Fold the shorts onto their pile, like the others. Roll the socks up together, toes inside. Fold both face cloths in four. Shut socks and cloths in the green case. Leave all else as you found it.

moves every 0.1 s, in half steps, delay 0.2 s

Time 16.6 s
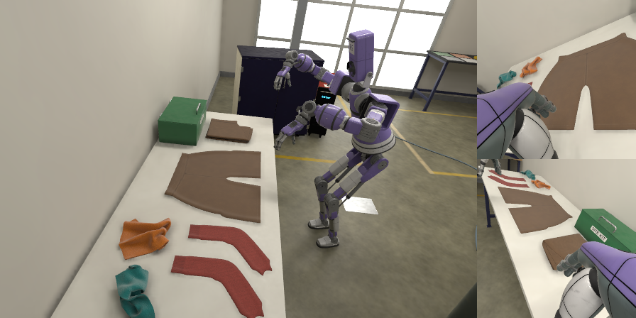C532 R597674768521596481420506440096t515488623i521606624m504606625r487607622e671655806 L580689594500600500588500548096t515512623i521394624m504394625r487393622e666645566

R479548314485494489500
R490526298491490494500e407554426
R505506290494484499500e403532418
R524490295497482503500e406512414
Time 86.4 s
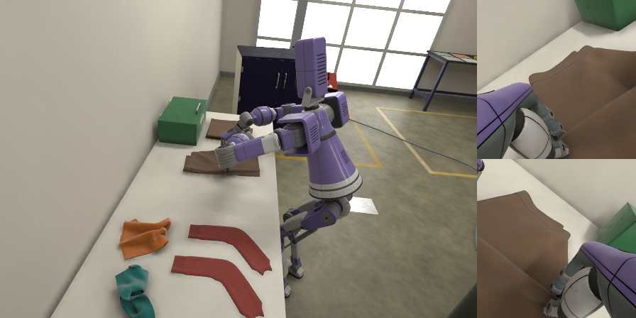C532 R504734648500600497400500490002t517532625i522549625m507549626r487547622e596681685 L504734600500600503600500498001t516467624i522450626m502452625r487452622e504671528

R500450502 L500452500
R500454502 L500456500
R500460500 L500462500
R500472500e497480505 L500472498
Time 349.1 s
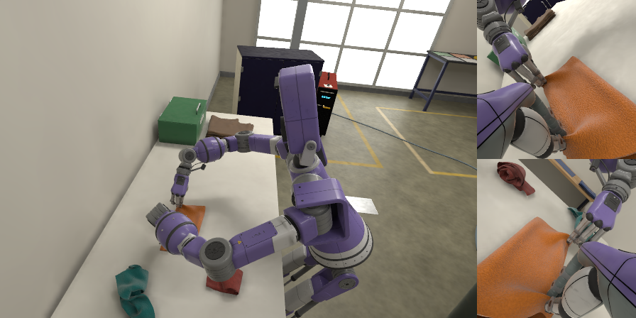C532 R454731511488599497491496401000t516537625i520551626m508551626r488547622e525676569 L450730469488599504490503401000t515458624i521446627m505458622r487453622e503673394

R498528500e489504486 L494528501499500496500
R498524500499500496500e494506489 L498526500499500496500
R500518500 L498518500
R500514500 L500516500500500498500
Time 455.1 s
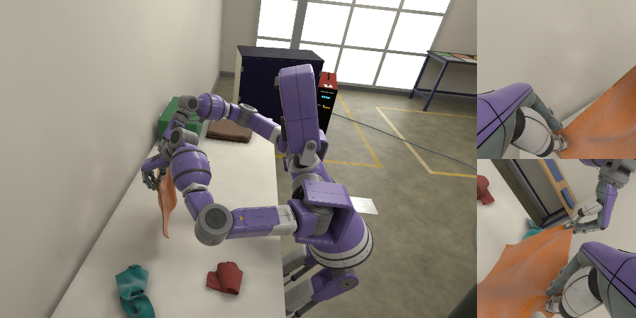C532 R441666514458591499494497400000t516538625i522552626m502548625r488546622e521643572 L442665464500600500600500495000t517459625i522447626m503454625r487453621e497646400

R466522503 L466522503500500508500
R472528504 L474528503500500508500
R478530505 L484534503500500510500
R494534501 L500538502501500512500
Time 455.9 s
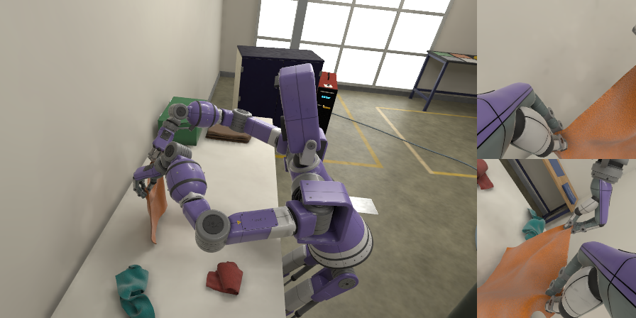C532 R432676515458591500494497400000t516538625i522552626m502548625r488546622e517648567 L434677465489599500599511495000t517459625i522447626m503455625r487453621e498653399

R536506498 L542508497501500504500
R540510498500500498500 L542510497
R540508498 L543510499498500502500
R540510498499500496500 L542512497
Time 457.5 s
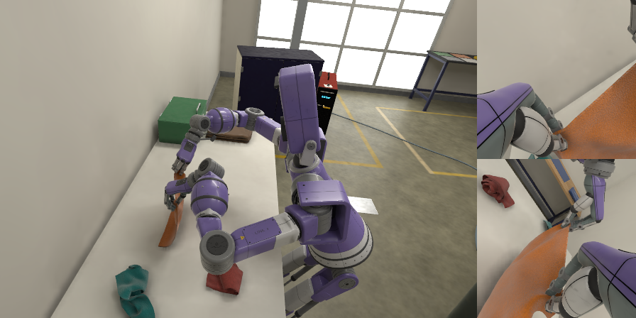C532 R456687514461592500493497400000t516538625i522552626m502548625r488546622e532651581 L459688464486599500599514495000t517459625i522447626m503455625r487453621e502661389

R514510499500500498500 L514512499500500498500
R526520499 L528522498e503506495
R535526499499500496500 L535530499499500496500e504510491
R533524499501500496500 L531528500501500496500
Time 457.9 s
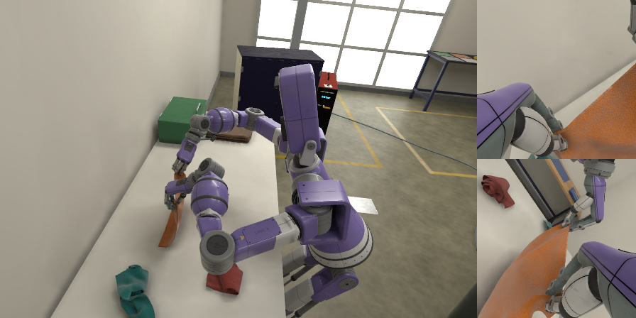C532 R457687514461592499493497400000t516538625i522552626m502548625r488546622e533651581 L460689464486599500599514495000t517459625i522447626m503455625r487453621e502661389

R530524498501500496500 L531530500501500494500
R528526498499500494500 L528530498499500494500
R529528500499500494500 L528532498499500494500
R529528500499500494500 L530532498499500494500
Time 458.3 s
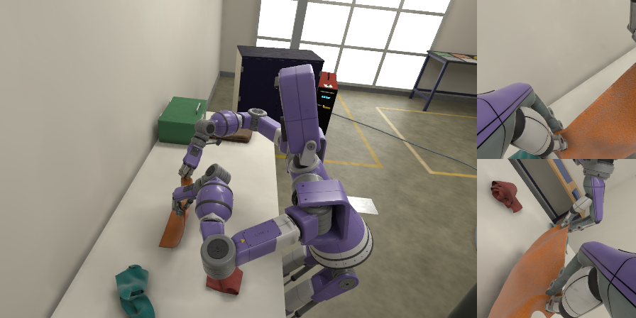C532 R463693514464593500493497400000t516538625i522552626m502548625r488546622e537653584 L467695464489599501599511496000t517459625i522447626m503455625r487453621e503664388

R528528498 L532530497501500494500
R528528498499500496500 L533528499501500494500
R526524499501500494500 L533526499499500494500
R526522499 L533526499499500494500
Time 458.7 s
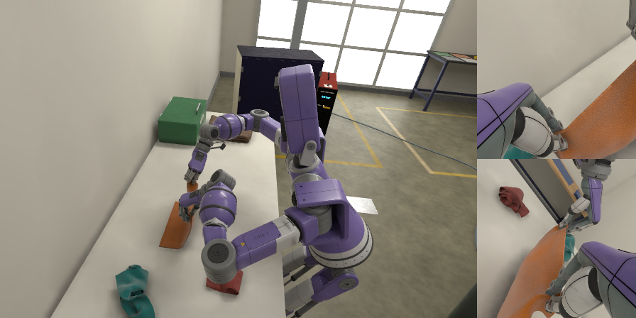C532 R470698513467594499493496400000t516538625i522552626m502548625r488546622e540655586 L473701463493600500600507496000t517459625i522447626m503455625r487453621e504668387

R530522498499500496500 L532526497499500494500e505510495
R535522499499500496500 L530526498499500494500e503506495
R536524498499500496500 L522526497499500494500e503508497
R535528499499500496500 L512528499500500490500e505514497
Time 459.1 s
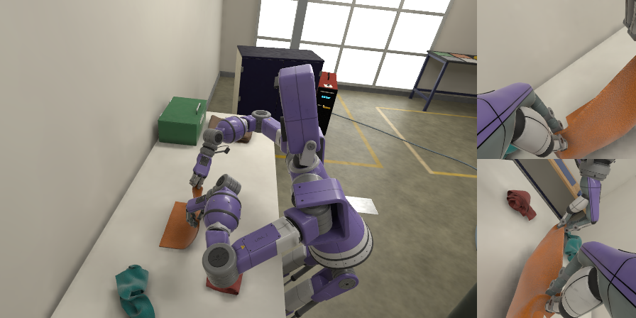C532 R476703513470595499493497400000t516538625i522552626m502548625r488546622e543656587 L480707463497600500600503496000t517459625i522447626m503455625r487453621e505671387

R524532499499500494500 L500528500499500486500
R514536499501500494500 L490530502501500484500
R502540500501500494500 L486532501501500484500
R492542502499500494500e486508493 L485528499499500484500
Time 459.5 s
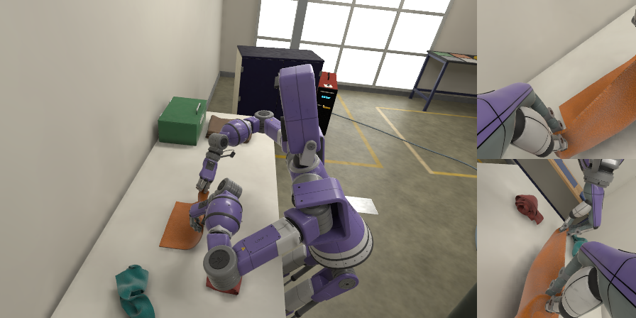C532 R482709513473596498493496400000t516538625i522552626m502548625r488546622e547657589 L483712463504600500600496496000t517459625i522447626m503455625r487453621e506673386

R486540501499500494500 L482526500499500484500
R480538502499500494500 L476528503499500484500
R474534501501500494500 L472528502499500484500
R469530500 L467526501501500485500
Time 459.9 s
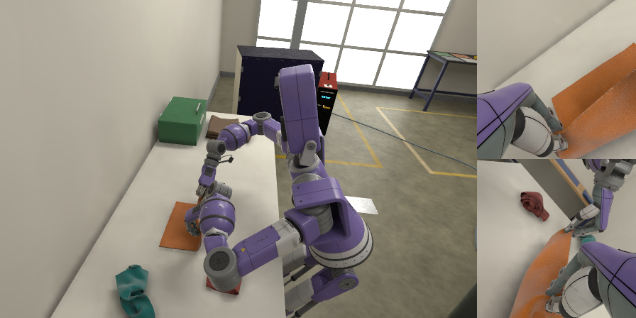C532 R482718513477597498493496400000t516538625i522552626m502548625r488546622e544659588 L481719463516599499599484496000t516459625i522447626m503455625r487453621e507675387

R469524500499500496500 L467522501501500487500
R472518502499500496500 L472518502500500490500
R478512503 L478514503498500492500
R484508501 L484510501499500494500
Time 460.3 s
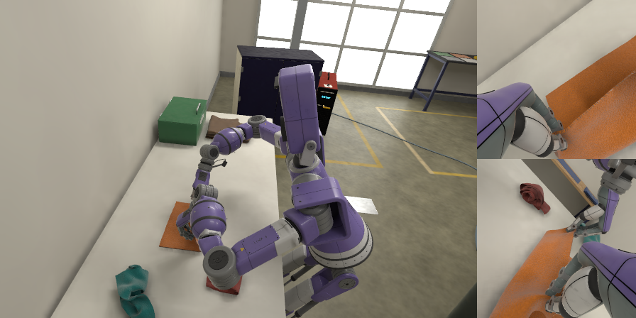C532 R476724513481598498493496400000t516538625i522552626m502548625r488546622e539662584 L475724463527596499596473496000t516459625i522447626m503455625r487453621e506676389

L492504500
hold
hold
hold
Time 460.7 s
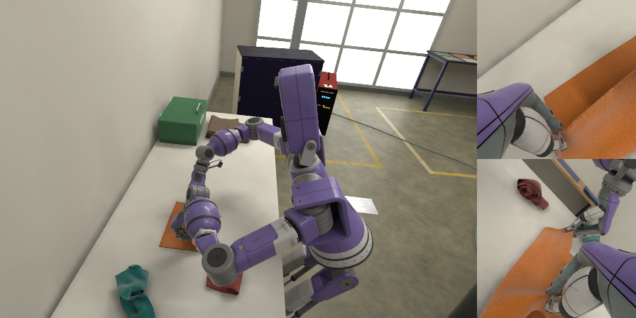C532 R472726513482598498493496400000t516538625i522552626m502548625r488546622e537664583 L471726463531595498595469496000t516459625i522447626m503454625r487453621e505677391

R492502500 L492502500502500498500
R484502499500500498500 L484502501501500496500
R476504501 L474504501500500492500
R470506502500500498500 L467504501498500490500e488488519
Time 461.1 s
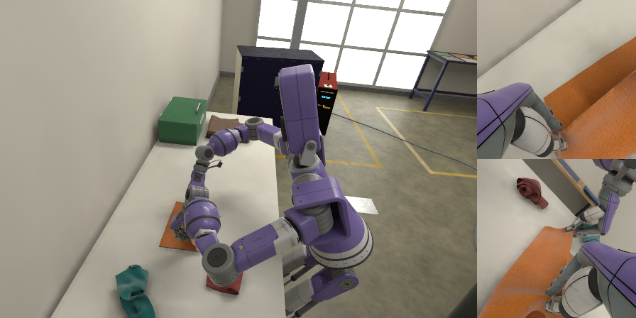C532 R471726513482598498493496400000t516538625i522552626m502548625r488546622e536664582 L470726463532595499595468496000t516459625i522447626m503454625r487453621e505677391

R468508503499502496500 L465506501499500488500
R467508501 L464506504500500490500
R469506500502500498500 L466508503500500490500
R467508501 L465508501500500490500
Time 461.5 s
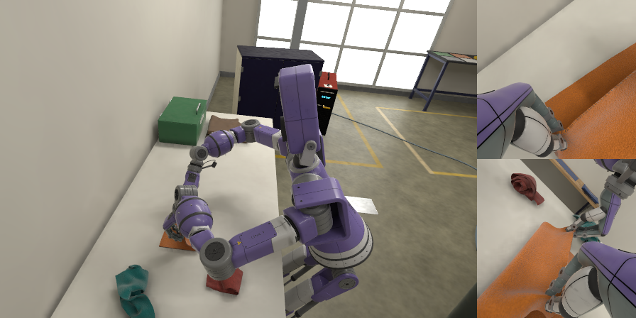C532 R465728514485599497492496400000t516538625i523552626m502548625r488546622e532665579 L464727464539592498592461496000t516458625i522447627m503454625r487453621e503675395

R466508503500500498500e473500479 L465508501500500490500
R468508503 L468506503498500492500
R466506503500500498500 L468506503499500494500
R467508501502500498500 L465506501501500494500
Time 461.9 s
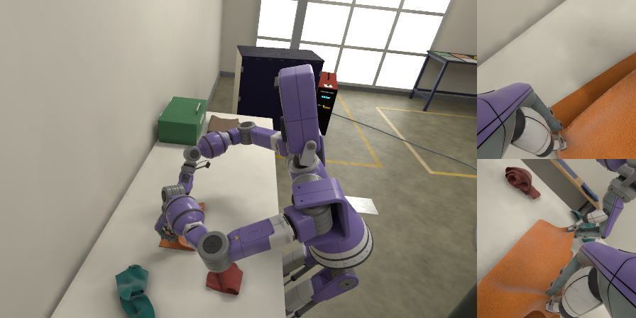C532 R459729514486599497492496400000t516538625i523552626m502548625r488546622e527667575 L457729464546589498589454496000t516458625i522447627m503454625r487453621e501675401

R469510500502500498500 L465508501500500492500
R474512501500500498500 L467510501498500492500
R484518501499500496500 L472514502498500492500
R492524502501502494500 L478518503500500492500
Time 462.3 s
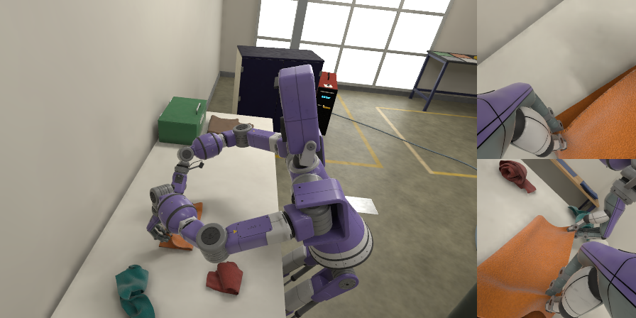C532 R452731514488599498492497400000t516538625i523552626m502548625r488546622e522668570 L450730464551586498586449496000t516458625i522447627m503454625r487453621e499674408

R496526499 L488522501501500494500
R498524500499500496500 L494524499499500496500
R500520500 L498520500499500496500
R500514500 L500514502
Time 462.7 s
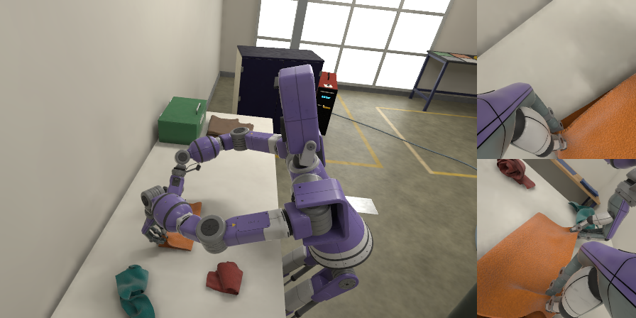C532 R450736514491600497492497400000t516538625i523552626m502548625r488546622e520671566 L447734464556583498583444496000t516458625i522447627m503454625r487453621e498673416

hold
R500502500 L500502500
hold
hold
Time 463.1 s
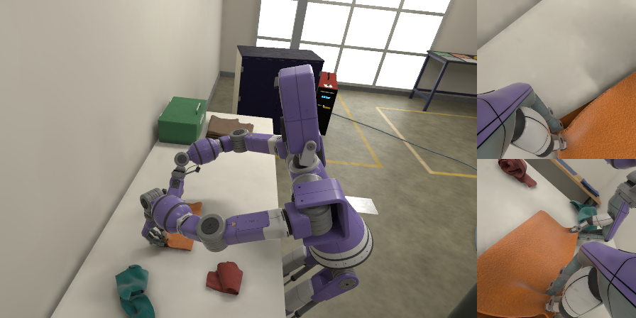C532 R451738514492600497492496400000t516538625i523552626m502548625r488546622e519672565 L447737465557582498582443496000t516458625i522447627m503454625r487453621e498674419

R499500504t504539480r500501500
R499500506t502526488i497485493m502497497r499507501
R500502508500500498500t500501498i499505499m501513500r499520502
R500502508t499482500i499519499m500522501r499524500
R500500508t500479500i500519499m501522500r501517500
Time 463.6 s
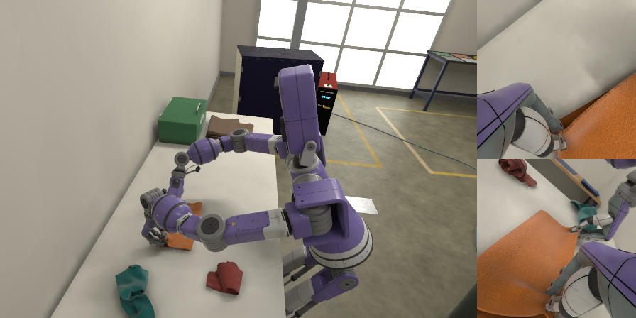C532 R450738515492600497492496400000t516538625i522553626m502549625r487548622e519672565 L447737465557582498582443496000t516458625i522447627m503454625r487453621e498674419

R502500508t500481500i500517499m502515500r501508498
R502500508t500493500i500507500m501506500r501505499
R501500506t500499500i500502500
R500500508t500501500i500499500
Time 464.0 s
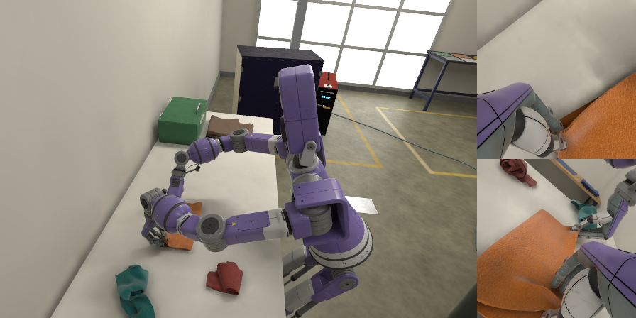C532 R450738517493600497492496400038t515520624i521573625m504573625r487571622e519673565 L447737465557582498582443496000t516458625i522447627m503454625r487453621e498674419

R500500508
R502500508
R501500506
R501500504
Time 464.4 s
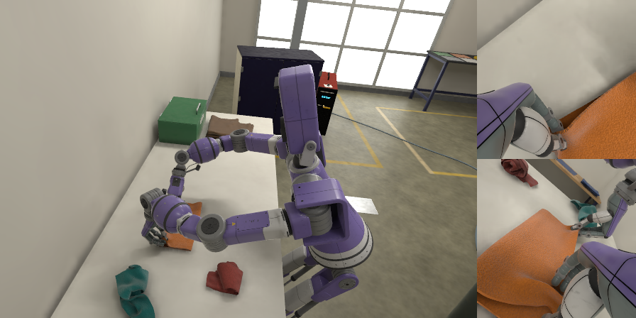C532 R451738518493600497492496400041t515519624i521574625m504575625r488575622e520673565 L447737465557582498582443496000t516458625i522447627m503454625r487453621e498674419

R500500502502500500500
R500502500510500500500
R500502502518502498500
R502502508518502498500e494480499
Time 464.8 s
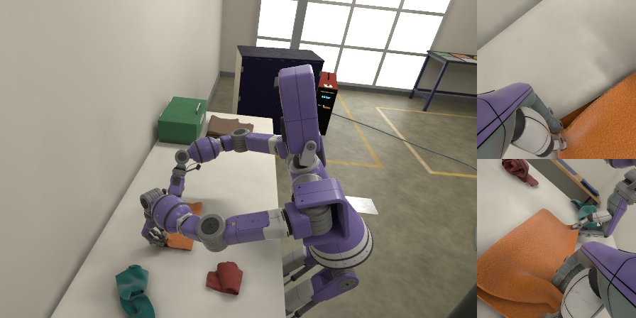C532 R451738519493600497492497400041t515519624i521574625m504575625r488575622e520672566 L447737465557582498582443496000t516458625i522447627m503454625r487453621e498674419

R502502518512500499500e497484503
R502502528506500501500
R501502535
R501502535
